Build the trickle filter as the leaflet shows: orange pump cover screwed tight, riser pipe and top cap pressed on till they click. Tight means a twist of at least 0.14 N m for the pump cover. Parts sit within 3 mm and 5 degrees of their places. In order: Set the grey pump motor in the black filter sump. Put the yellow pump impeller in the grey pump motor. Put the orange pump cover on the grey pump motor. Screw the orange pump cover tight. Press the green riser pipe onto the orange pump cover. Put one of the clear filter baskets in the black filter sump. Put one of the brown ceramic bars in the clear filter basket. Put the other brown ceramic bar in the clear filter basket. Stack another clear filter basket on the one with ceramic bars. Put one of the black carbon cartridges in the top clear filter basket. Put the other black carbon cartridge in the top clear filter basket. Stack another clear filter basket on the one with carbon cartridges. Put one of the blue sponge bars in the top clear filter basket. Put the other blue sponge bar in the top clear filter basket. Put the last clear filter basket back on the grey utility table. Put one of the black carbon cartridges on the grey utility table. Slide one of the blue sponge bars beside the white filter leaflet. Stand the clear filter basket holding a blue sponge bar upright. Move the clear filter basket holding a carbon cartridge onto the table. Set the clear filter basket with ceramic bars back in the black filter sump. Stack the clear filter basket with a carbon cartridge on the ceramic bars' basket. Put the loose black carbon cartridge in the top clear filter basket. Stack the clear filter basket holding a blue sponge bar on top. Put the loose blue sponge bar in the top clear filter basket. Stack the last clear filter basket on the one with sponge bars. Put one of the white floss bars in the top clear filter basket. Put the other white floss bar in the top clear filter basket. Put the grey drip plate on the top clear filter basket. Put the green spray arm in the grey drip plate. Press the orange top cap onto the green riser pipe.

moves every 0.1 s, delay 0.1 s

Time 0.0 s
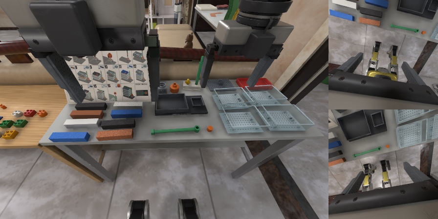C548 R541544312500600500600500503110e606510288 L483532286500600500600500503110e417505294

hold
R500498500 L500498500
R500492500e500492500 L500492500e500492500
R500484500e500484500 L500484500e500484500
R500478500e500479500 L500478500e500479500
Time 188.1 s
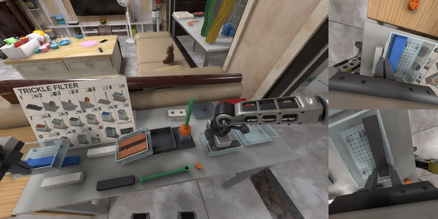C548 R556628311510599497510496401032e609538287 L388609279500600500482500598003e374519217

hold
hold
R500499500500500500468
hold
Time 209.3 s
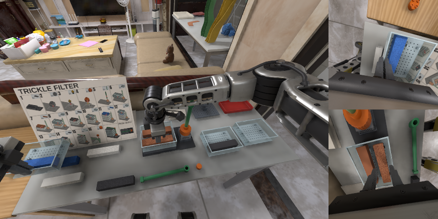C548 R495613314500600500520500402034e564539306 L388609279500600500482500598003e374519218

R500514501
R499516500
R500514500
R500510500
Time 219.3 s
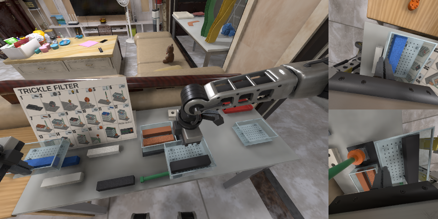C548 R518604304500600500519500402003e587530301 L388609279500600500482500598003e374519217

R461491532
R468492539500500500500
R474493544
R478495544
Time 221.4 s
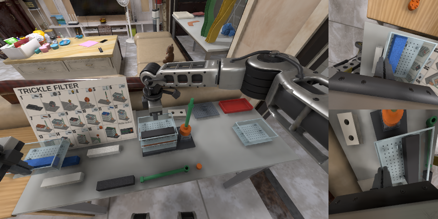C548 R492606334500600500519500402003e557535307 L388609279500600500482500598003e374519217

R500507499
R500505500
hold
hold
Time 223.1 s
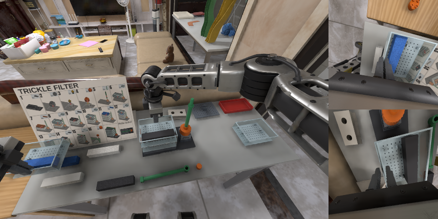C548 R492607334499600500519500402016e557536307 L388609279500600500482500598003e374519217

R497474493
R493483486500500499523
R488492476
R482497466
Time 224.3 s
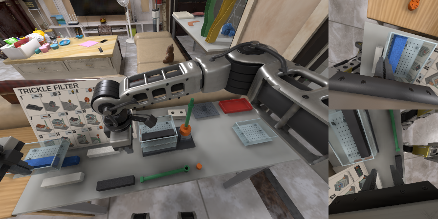C548 R471597295500600500518500402039e542530306 L388609279500600500482500598003e374519217

R483535469500501500500
R487540475
R490540480
R493536485
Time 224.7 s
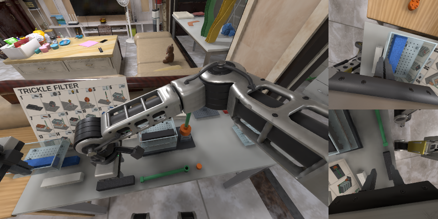C548 R464611280500600500517500402039e531539302 L388609279500600500482500598003e374519217

R496527492
R498517498
R500508500
hold
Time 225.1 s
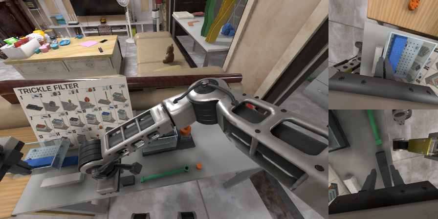C548 R462624276500600500517500402039e527546298 L388609279500600500482500598003e374519217

hold
hold
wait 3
R500504500
R500508500e502509498
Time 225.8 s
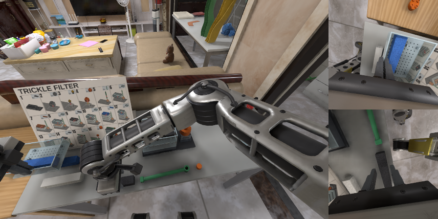C548 R462624276500600500517500402039e527546298 L388609279500600500482500598003e374519217

R499513500e502518495
R499516501e503520494
R500514501e501515495
R501509500
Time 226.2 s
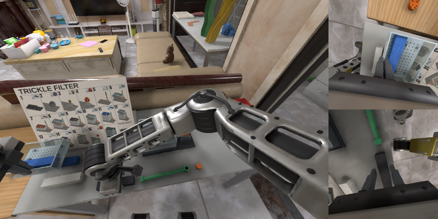C548 R462629276500600500517500402039e527552296 L388609279500600500482500598003e374519218

R500504500
hold
hold
R500500500500500500461
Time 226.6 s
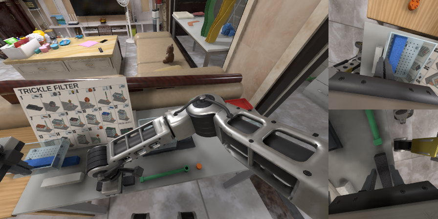C548 R462632277500600500517500402039e528554296 L388609279500600500482500598003e374519218

hold
hold
hold
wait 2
R500494500
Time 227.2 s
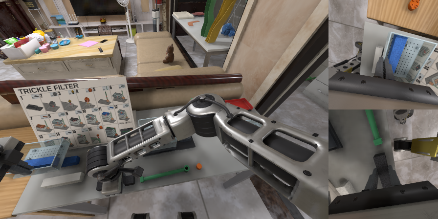C548 R462632277500600500517500402028e528554296 L388609279500600500482500598003e374519218

R501486500
R502474503
R505465507
R510458513
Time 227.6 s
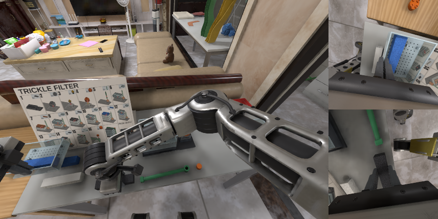C548 R462626277500600500517500402028e529551298 L388609279500600500482500598003e374519218

R514456518
R516456521
R517457523
R520461527
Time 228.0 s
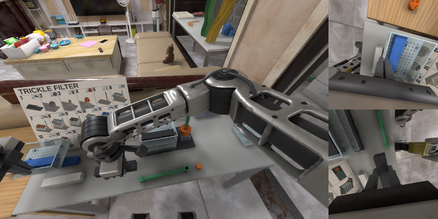C548 R468607284500600500517500402028e536540303 L388609279500600500482500598003e374519217

R523467531500499500500
R526478536
R529488539
R530495541
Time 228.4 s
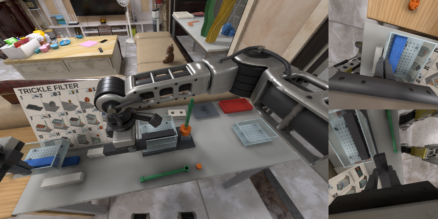C548 R477593298500600500518500402028e549532307 L388609279501600500482500598003e374519218

R531498542
R531500542
R529501540500499500500
R525503535
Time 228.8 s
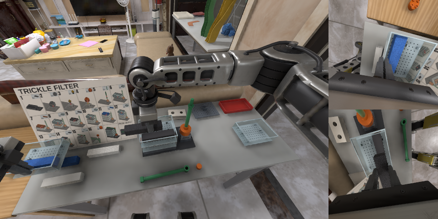C548 R491592316500600500518500402028e562531307 L388609279500600500482500598003e374519218

R520506527
R512510516
R505512506
R501508501
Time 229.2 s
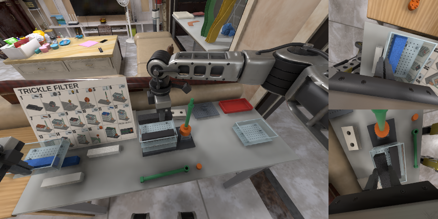C548 R499594327500600500519500402028e568532307 L388609279500600500482500598003e374519217

hold
hold
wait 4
R500504500
R500510500
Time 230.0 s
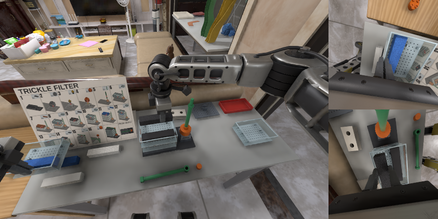C548 R499596328500600500519500402028e568533307 L388609279500600500482500598003e374519218

R500517500
R500521500
R500520500
R499516500
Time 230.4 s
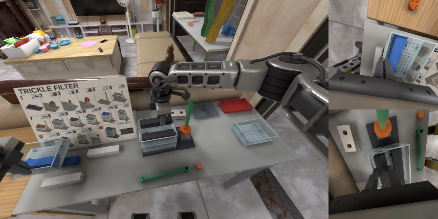C548 R499603328500600500519500402028e567536306 L388609279500600500482500598003e374519218

R500512500
R500509500
R500507500
R500506500
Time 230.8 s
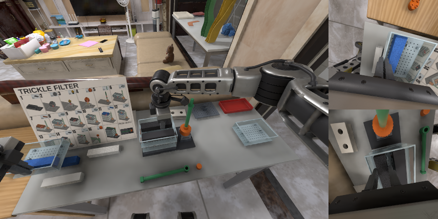C548 R499609328500600500519500402028e567539306 L388609279500600500482500598003e374519218

R500504500
hold
hold
R500500500
R500500500500501500514
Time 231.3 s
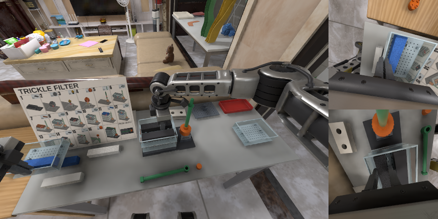C548 R499610328500600500519500402028e566540306 L388609279500600500482500598003e374519218

hold
R500499500500500500496
R500493501
R500485501
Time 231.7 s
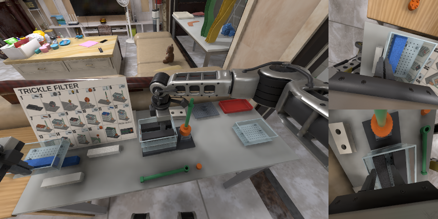C548 R499610328500600500519500402034e566540306 L388609279500600500482500598003e374519218

R501475497
R503469491
R507477477
R513490464500500500488
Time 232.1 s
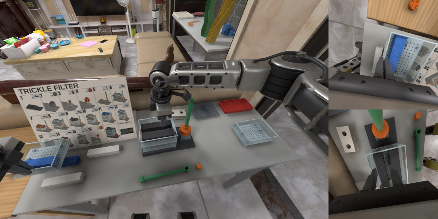C548 R500599325500600501519501402035e569535306 L388609279500600500482500598003e374519218

R521499457
R528503457
R538507467
R547509478
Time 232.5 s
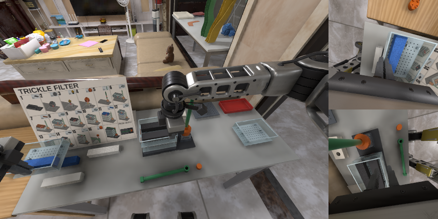C548 R510599307500600501519501402023e580534304 L388609279501600500482500598003e374519218

R553509487
R554509493
R554509495e548496466
R554508496e545494462
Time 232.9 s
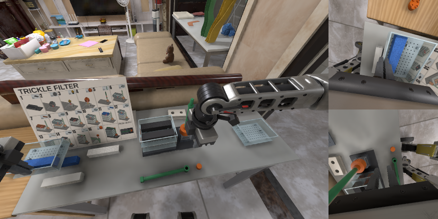C548 R533603302500600501519501402023e601535294 L388609279501600500482500598003e374519218

R554508496
R555508496
R554508495
R554508495
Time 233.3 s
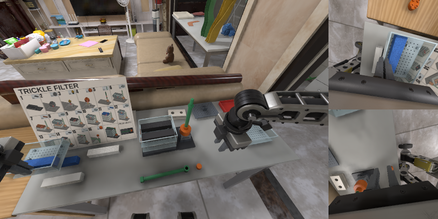C548 R556606301500600500519500402023e619533275 L388609279500600500482500598003e374519218

R554509496
R554508498
R554508502
R553508507
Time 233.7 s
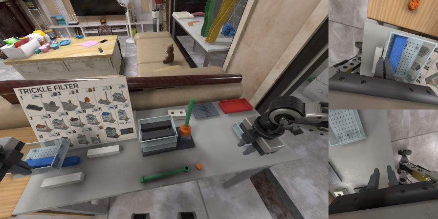C548 R577609299500600500519500402023e629532255 L388609279501600500482500598003e374519218

R551508515
R549507522
R546506528500500500500
R542506531
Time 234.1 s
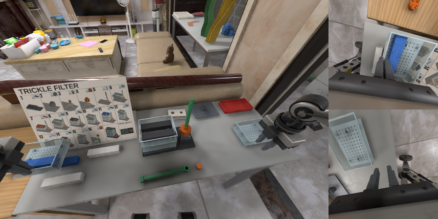C548 R602613307500600500519500402023e631531246 L388609279500600500482500598003e374519218

R535508529
R528511523e496501519
R516513514
R507512506
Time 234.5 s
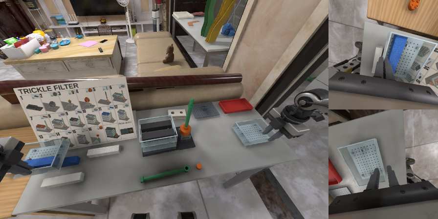C548 R616617318500600500519500402023e629531253 L388609279500600500482500598003e374519217

R501509500
hold
hold
hold
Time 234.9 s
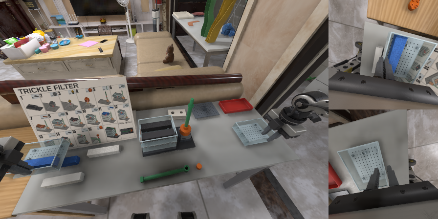C548 R617620319500600500519500402023e629532255 L388609279500600500482500598003e374519217

R500500500
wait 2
L506497501
L513492503
L525486507
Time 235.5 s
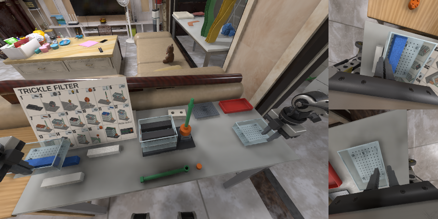C548 R617620319500600500519500402023e629532255 L389609279500600500482500598003e374519218

L535480510
L543477511
L547476512
L549477513
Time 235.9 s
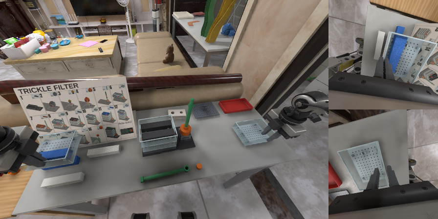C548 R617620319500600500519500402023e629532255 L406599283500600500482500598003e373522222

L550480513500499500500
L552483513
L553486514
L553490514
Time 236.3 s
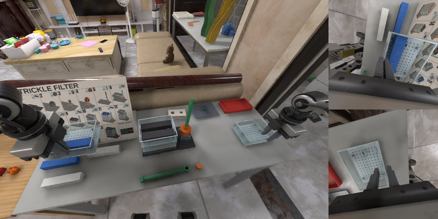C548 R617620319500600500519500402023e629532255 L428591289500600500481500598003e373532239

L553493514e525524561
L554494514501500500500e531520560
L554495514e538517557
L555495513e542508554
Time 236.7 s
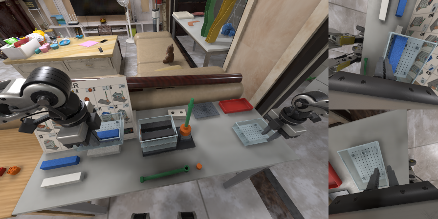C548 R617620319500600500519500402023e629532255 L448588295500600501481499598003e383543265

L554494513e545496550
L554494514e546487545
L554494514e546489538
L553494513e549493532
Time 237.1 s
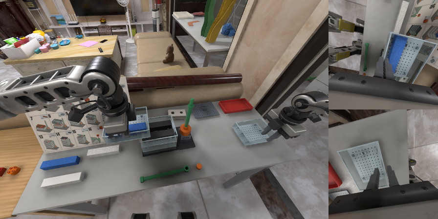C548 R617620319500600500519500402023e629532255 L474586301499600501481499598003e402543287

L551496513e548486527
L543503511e540489519
L532509508
L517514505
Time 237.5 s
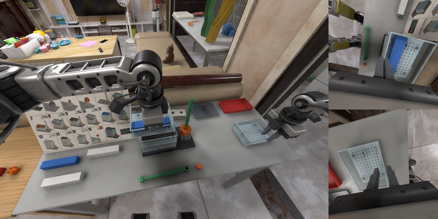C548 R616620319500600500519500402023e629532255 L494586306499600501481499598003e422539299

L505514502
L501509500
hold
hold
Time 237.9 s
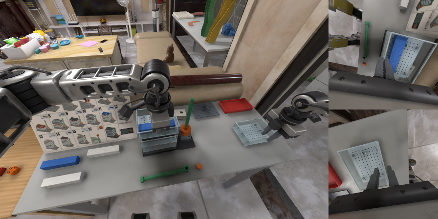C548 R617620319500600500519500402023e629532255 L497591307500600501481499598003e426541300

hold
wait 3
L499503501501499501500
L499507501
L500510500
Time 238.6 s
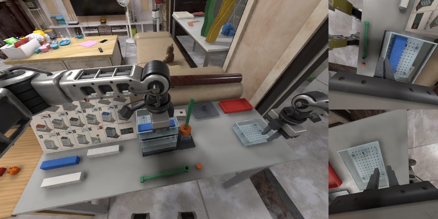C548 R617620319500600500519500402023e629532255 L497591308499600502480498598003e426541300

L500509500
L500508500
L500506500
L500503500
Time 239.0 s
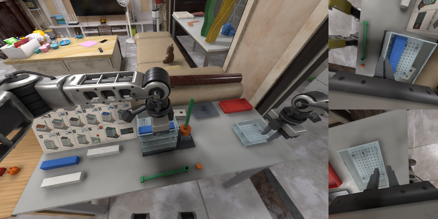C548 R617620319500600500519500402023e629532255 L497595308499600502480498598003e426543299

hold
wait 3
L500501500500500500514
L500501500500500500511
hold
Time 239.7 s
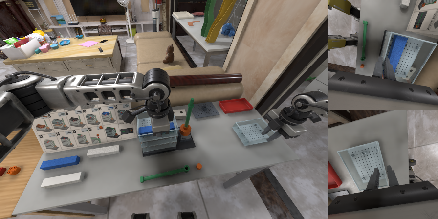C548 R617620319500600500519500402023e629532255 L497596308499600502480498598007e426544299

hold
hold
hold
L500493500
L499486501
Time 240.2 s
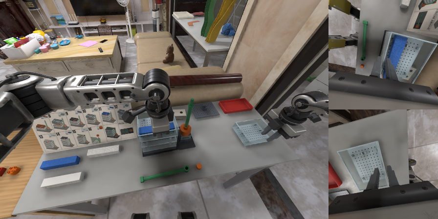C548 R617620319500600500519500402023e629532255 L497596308499600502480498598014e426544299

L497483508
L495486515499500500520
L495494516
L495502514499500500500
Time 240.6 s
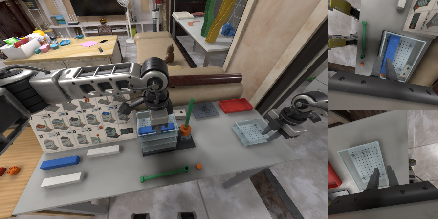C548 R617620319500600500519500402023e629532255 L496590311499600501480499598015e425540300

L497503508
L499501503
hold
hold
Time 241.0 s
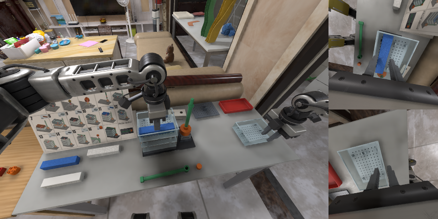C548 R617620319500600500519500402023e629532255 L495590315499600500481500598034e425540300

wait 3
L501505500
L501511500
L500515501
L500515501
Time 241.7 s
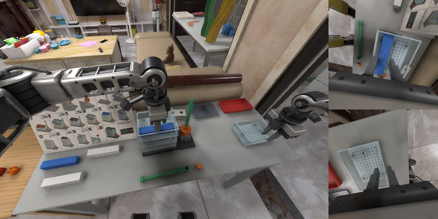C548 R617620319500600500519500402023e629532255 L495593315499600500480500598034e425541299

L500514500
L500511499
hold
L500501500
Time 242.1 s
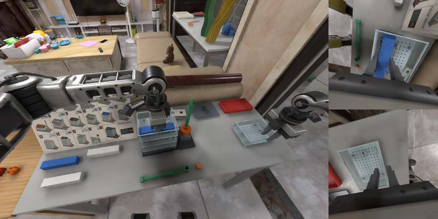C548 R617620319500600500519500402023e629532255 L495598315499600500480500598034e425544299

hold
hold
L500500500500501500466
hold
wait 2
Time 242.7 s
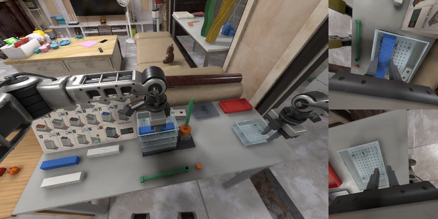C548 R617620319500600500519500402023e629532255 L495599315499600500481500598028e425544299

hold
L501499500
L501498501
L502499501
L502501500
L501502500
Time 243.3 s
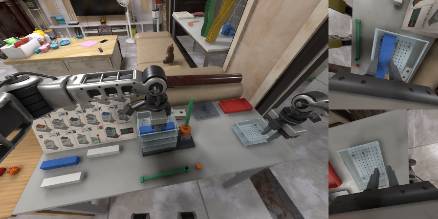C548 R617620319500600500519500402023e629532255 L496598315499600500481500598028e425544299

hold
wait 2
L500500500500500500515
hold
L500500500500500500495
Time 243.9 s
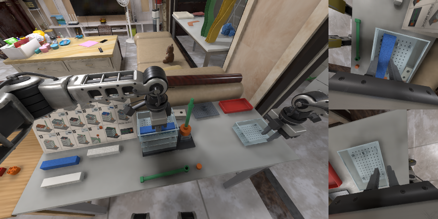C548 R617620319500600500519500402023e629532255 L496599315499600500481500598035e426544299

hold
hold
hold
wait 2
L500494500500500500504
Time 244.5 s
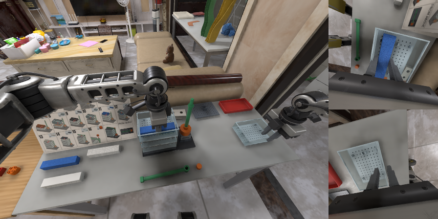C548 R617620319500600500519500402023e629532255 L496599315499600500481500598030e426544299

L500486500
L500474500
L498467499
L486472497
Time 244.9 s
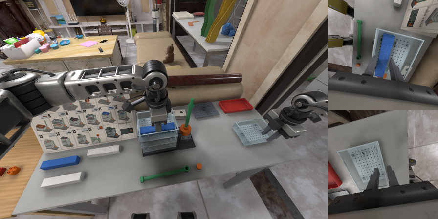C548 R617620319500600500519500402023e629532255 L496593315499600500481500598034e426541300

L473482495500500500505
L461495493
L453505490
L449511489
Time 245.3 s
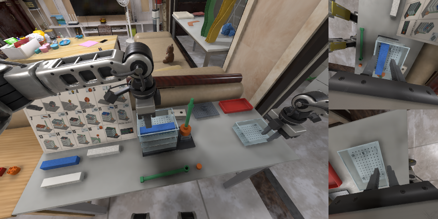C548 R617620319500600500519500402023e629532255 L485584313500600501481499598039e416537297

L448511490
L448510490499499500500
L448510490
L449510489
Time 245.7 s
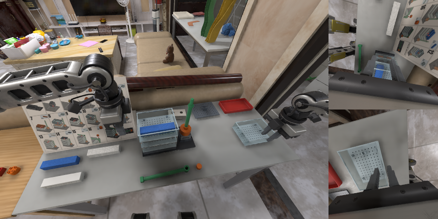C548 R617620319500600500519500402023e629532255 L463589308500600500481500598039e396539283

L449510489
L448510490
L448511490
L449512489
